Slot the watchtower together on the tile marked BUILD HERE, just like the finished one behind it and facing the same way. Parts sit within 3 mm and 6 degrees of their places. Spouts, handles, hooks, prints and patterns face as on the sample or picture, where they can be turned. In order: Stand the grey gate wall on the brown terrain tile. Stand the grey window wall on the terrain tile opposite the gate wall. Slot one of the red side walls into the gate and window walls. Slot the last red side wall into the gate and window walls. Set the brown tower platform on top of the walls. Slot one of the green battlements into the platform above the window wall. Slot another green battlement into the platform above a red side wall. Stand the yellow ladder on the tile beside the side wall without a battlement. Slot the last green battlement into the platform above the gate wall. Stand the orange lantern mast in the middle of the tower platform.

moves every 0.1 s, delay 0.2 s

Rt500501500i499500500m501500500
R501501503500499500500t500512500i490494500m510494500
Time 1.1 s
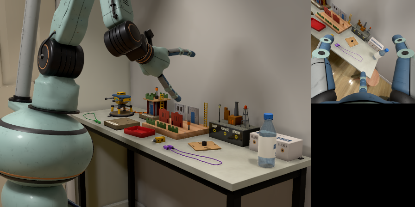C511 R512532547554544572578505438142t500418647i571541647m429541647e457436551

R502502507500498501500
R503503512500495502500t500511499i491495499m509495499
R505504518500493503500t500507499i491495499m509495499
R506505524500491503500t500506500i490495500m510495500
R507506528500490503500t500505500i490494500m510494500
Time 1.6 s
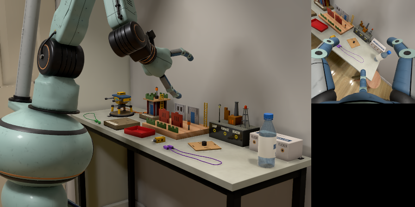C511 R513534553548545575582508443119t500432646i558534647m442534647e458437553

R508507531500488504500t500506500i489494500m511494500
R509508533500487504500t500507500i490494500m510494500
R509508534500487503500t500508500i490494500m510494500
R509508534499487503500t500508500i490494500m510494500
R509508534499487503500t500508500i490494500m510494500
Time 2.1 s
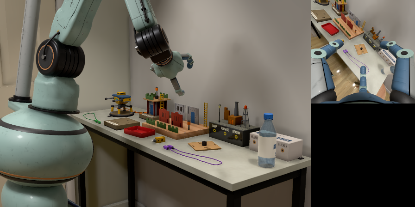C511 R517538570527548584592513463090t500442647i543525647m457525647e465439557

R509508535499487502500t500509500i490494500m510494500
R509508535499487502500t500510500i490494500m510494500
R509508536499487502500t500512500i490494500m510494500
R509508536498487501500t500512500i489494500m511494500
R509508537498487500500t500512500i489494500m511494500
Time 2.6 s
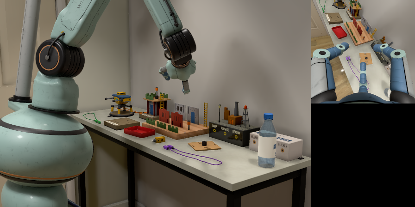C511 R521542589503551586598517486058t500456647i529517647m471517647e473443564

R509508538498487500500t500512500i490494500m510494500
R509508537498488500500t500512500i495497500m505497500
R509509538498488500500t500512500i496497500m504497500
R509509539498489499500t500504500i498499499m502499499
R509509539498489498500t500508496i486492493m514492493
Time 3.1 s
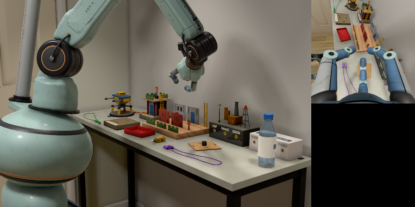C511 R525547609482554582598518510028t500475647i517510647m483510647e481449572

R509508538498489498500t500504500i499500500m501500500
R509508538498490498500t500510497i489494495m511494495
R509509538498491497500t500516492i483490488m517490488
R508509539498491497500t500498501i504502502m496502502
R508508538499492497500t500494504i510506505m490506505
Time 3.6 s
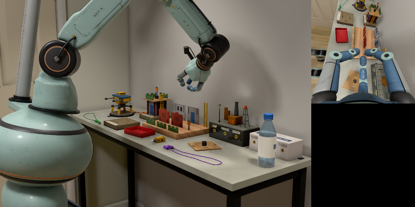C511 R530552630467559574594515529002t500488643i506503642m494503642e488456583

R508508538499492497500
R508509539499493496500
R508509539499493496500
R508508538499493495500
R508508537499494495500
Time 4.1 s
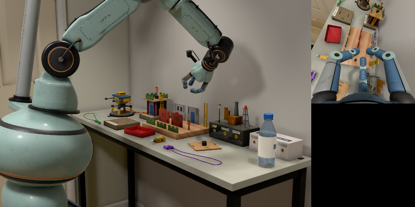C511 R535557650460563566589511544020t500482647i516509646m484509646e493465594

R508508537500495495500
R508510538500495495500
R508512537500496495500
R506516532500497495500
R505521525500497496500
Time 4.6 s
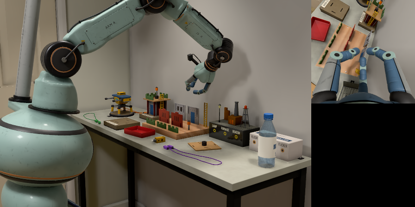C511 R539562670459568561585504553021t500482647i516509647m484509647e496475605

R504523518501498497500
R503523512501499498500
R501520507
R501515503
R501509500
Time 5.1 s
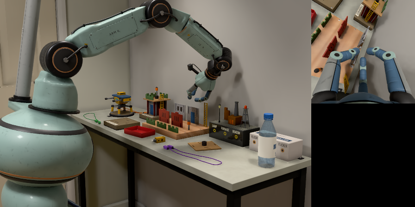C511 R541574680459569559583500556021t500482647i516509647m484509647e499486610

R500503500
hold
hold
R501500499
R502502496
R502504494
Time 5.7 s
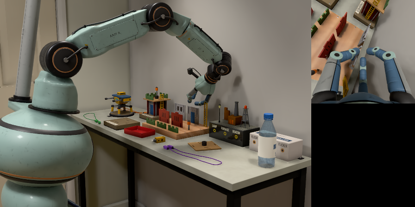C511 R541576680460569560583500556021t500482647i516509647m484509647e500488611

R501508496
R500513499499499499500
R500516500
R500516501500500500500t500506500i496498500m504498500
R501514501
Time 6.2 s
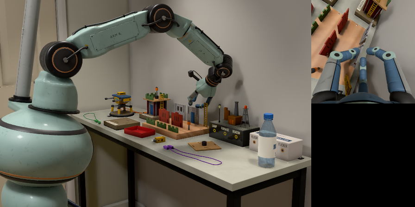C511 R542581678460570559582499557021t500482647i516509647m484509647e501491611

R501512501t500506500i495498500m505498500
R501506500t500506500i495497500m505497500
Rt500502500i496497500m504497500
Rt500500499i495497500m505497500
Ri495497500m505497500
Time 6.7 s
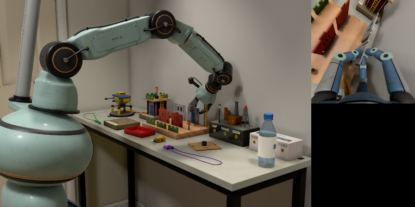C511 R542586678460570559582500557009t500488648i511506647m489506647e502494611

Ri495497499m505497499
Rt500508497i492495495m508495495
Rt500520489i478487482m522487482
Rt500530480i467481467m533481467
R500499500t500532477i465480463m535480463
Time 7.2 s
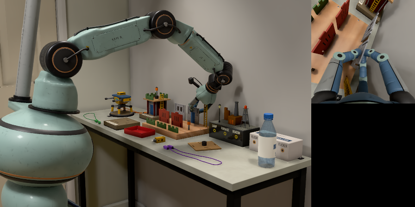C511 R542586678460570559582499557002t500488647i506504647m494503647e502494611

R499494500
R498486499t500530478
R498474499
R499463499
R497456500
